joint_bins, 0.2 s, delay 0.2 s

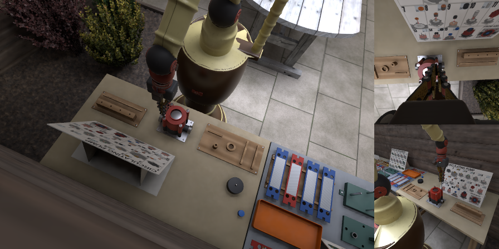R joints 8 -3 33 108 0 42 -8, 470 -63 1027, -1 0 -100, 0 -100 0, 4. Torso joints 257. Base. Camera 827 124 1756, -41 -9 -91, -39 92 8

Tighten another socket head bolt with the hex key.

127 127 128 129 127 127 41 0 128 128 128 128
